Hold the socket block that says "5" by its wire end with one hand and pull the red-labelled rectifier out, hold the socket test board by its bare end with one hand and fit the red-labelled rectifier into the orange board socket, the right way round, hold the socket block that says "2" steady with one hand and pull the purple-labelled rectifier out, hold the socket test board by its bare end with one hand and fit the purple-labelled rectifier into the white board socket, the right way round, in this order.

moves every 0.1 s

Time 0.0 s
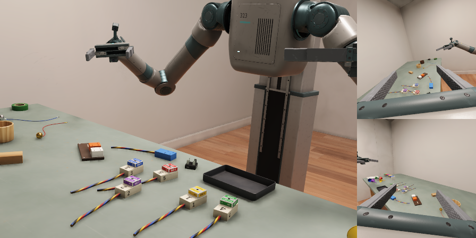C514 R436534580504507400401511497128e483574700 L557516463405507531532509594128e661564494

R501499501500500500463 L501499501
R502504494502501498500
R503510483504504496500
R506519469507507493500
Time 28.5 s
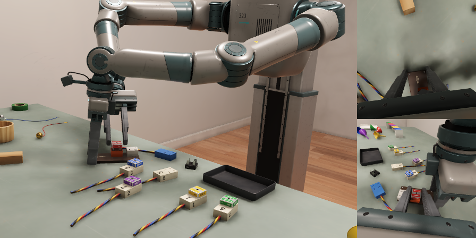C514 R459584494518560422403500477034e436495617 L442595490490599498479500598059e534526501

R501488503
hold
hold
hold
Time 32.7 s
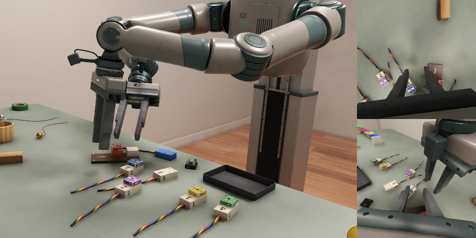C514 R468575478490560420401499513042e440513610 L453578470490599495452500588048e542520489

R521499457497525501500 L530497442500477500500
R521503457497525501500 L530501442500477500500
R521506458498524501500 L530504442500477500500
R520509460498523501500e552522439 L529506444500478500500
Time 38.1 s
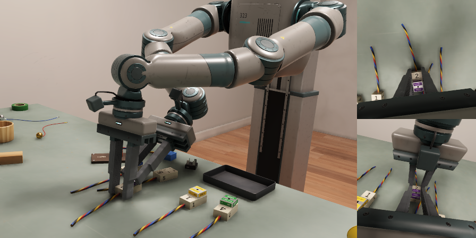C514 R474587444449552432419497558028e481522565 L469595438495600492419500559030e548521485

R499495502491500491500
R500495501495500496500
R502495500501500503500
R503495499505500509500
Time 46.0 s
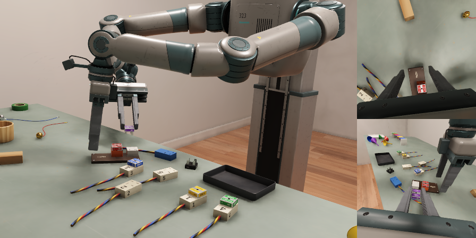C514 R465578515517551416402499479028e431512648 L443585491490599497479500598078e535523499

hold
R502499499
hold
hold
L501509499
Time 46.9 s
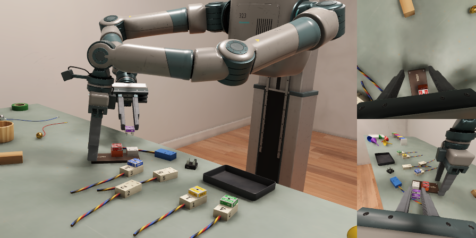C514 R465578515517551416402499479028e431512648 L442593490490599498480499598078e534525501

hold
L502502500
hold
hold
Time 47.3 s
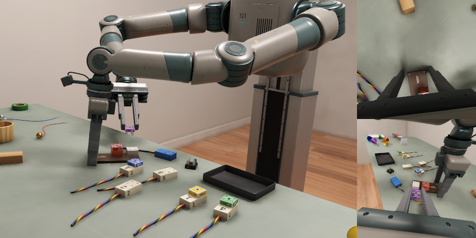C514 R465578515517551416402499479028e431512648 L442595490490599498479500598078e534526502

L502499500500500500460
L502499500500500500460
L501499500500500500460
L501499500500500500490
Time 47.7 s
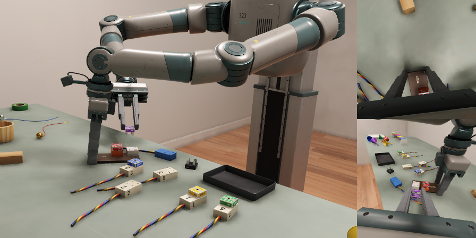C514 R465578515517551416402499479028e431512648 L442595490490599498479500598059e534526502

L502499500500500500490
L502499500500500500490
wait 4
R504500489
R506500477e502506475
R508501467500499499500e503506465
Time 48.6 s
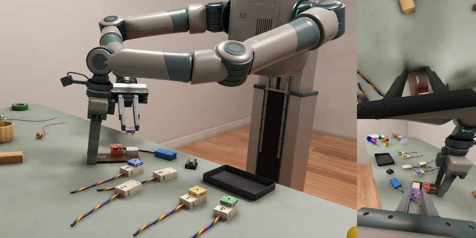C514 R465579513518551416402499479028e432513645 L442595490490599498479500598059e534526502

R508502463
R508503465500499500500
R507504469
R506505477
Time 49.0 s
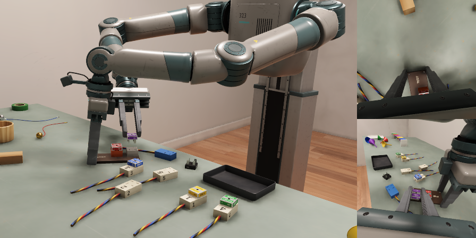C514 R468580500519552416403500478028e433515633 L442595490490599498479500598059e534526502

R505506485 L502499501
R503505493
hold
hold
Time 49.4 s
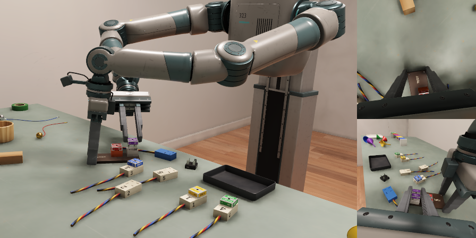C514 R469582497519551416403500478028e435517630 L442595490490599498479500598059e534526502

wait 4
R501499501
hold
hold
hold
R501501500
R501503500501500500500
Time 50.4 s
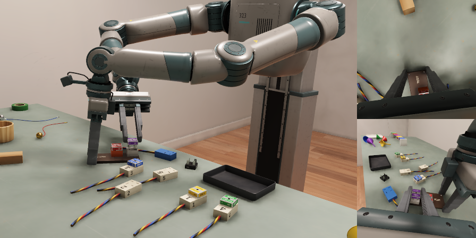C514 R469582497519551416403500478028e435517630 L442595490490599498479500598059e534526502

R501505500501500496500
R501505500502500493500
R501505500501500498500
R502504500500500505500
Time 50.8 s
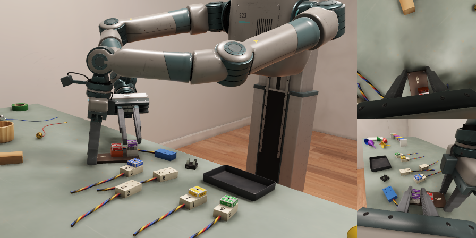C514 R469583497522551417403505477028e435515629 L442595490490599498479500598059e534526502

R504504501499500511500
R503503501498500512500
R502503501499500505500e504517502
R500503500501500496500
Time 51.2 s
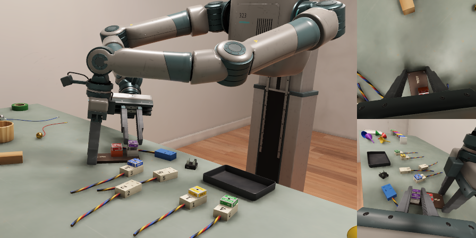C514 R470584497516551416403493478028e436523631 L442595490490599498479500598059e534526502

R500503500502500493500
hold
hold
hold
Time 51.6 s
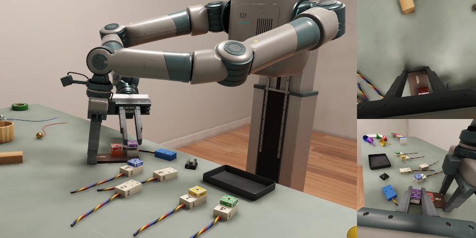C514 R469584497519551416403500478028e435520630 L442595490490599498479500598059e534526502

hold
R501501500
R501500500501500501510
R501499500501500501506
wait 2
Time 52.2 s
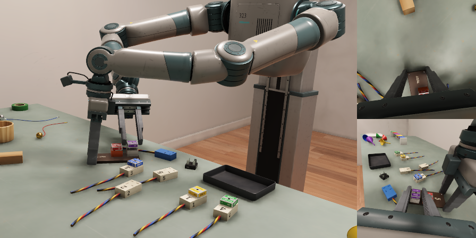C514 R469584497519552417403499478034e435520630 L442595490490599498479500598059e534526502

R502498500
R502493502
R502487503500500499500
R501488503
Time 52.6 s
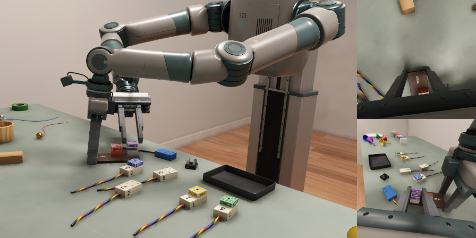C514 R469582497519552417403500477034e435519631 L442595490490599498479500598059e534526502

hold
hold
hold
hold
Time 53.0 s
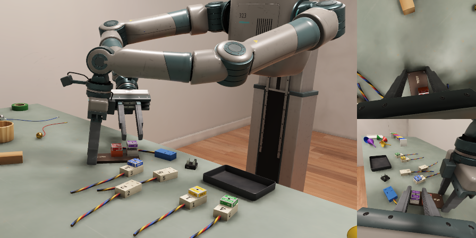C514 R469581498519552417403500478034e434517631 L442595490490599498479500598059e534526502

R502499500500500500466
hold
hold
hold
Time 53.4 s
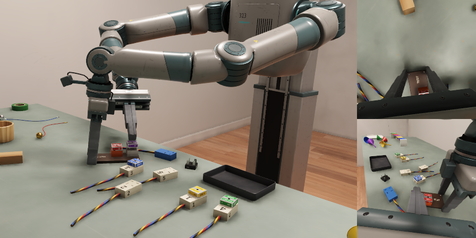C514 R469581498519552417403500478000e434517631 L442595490490599498479500598059e534526502

R502501500
R501504500
R501507500
R501508500
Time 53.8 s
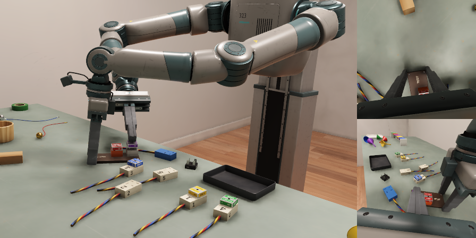C514 R469582497520552417403500477000e435518631 L442595490490599498479500598059e534526502

R502508500
R502511501
R502514501
R501516501
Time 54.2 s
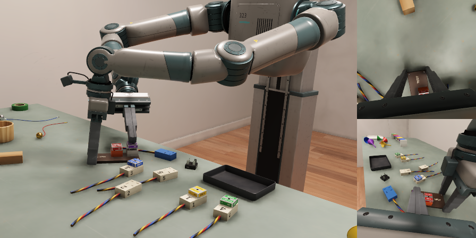C514 R469582497520550416403500477000e435520631 L442595490490599498479500598059e534526502

R501518501
R501521502
R501522503
hold
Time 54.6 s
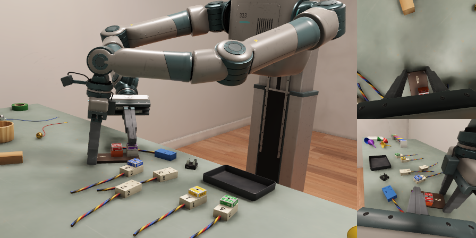C514 R469584497520549415403500477000e436522632 L442595490490599498479500598059e534526502

R501519503
hold
hold
R501509503
R501499504 L502499500500500500517
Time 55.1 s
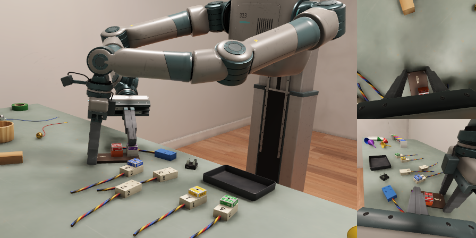C514 R469584497520548415403500477000e436523632 L442595490490599498479500598059e534526502

R500488507e495479498
R500479509504500501500e493471501
R498476510506500502500e492456495
R495483512511500503500e493442485 L502497500
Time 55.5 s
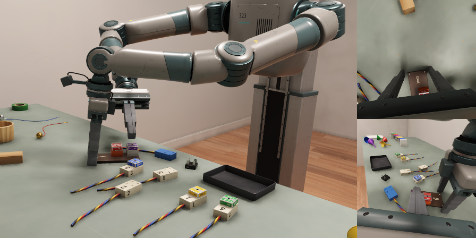C514 R468579499519553417403500478000e434515633 L442595490490600498479500598076e534526502

R492493511516500503500 L502486500
R490500510519500503540 L503472499
R489505508520500504540e508427458 L509459494
R490507507519500504540e511445460 L517453488
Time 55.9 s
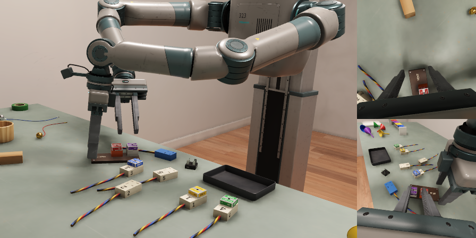C514 R465578502517568428403500478040e434493624 L443588489490599498479500598076e535523499

R494512500514500503540 L529454479
R499515493509500502532 L538457472
R501513492 L544460467
R502508495 L546461466e536494463
